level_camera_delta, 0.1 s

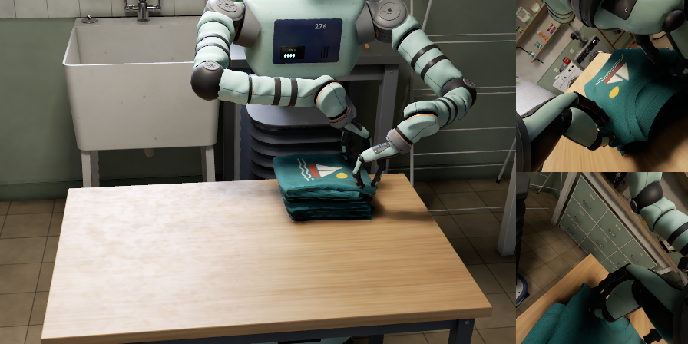R 263 854 1746, -7 100 -1, 99 7 12, 18, tips 12 24 105, 18 55 105, 3 54 105. L 282 854 1611, -8 100 -1, 99 8 12, 17, tips 12 -25 104, 18 -54 105, 3 -54 105. Base. Camera 941, 1 46 89, 100 -2 0

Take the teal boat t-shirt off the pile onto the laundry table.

R503500501500500503507t500497500i500503500m500503500 L502501501499500503507t500504500i500497500m500496500 B500500500
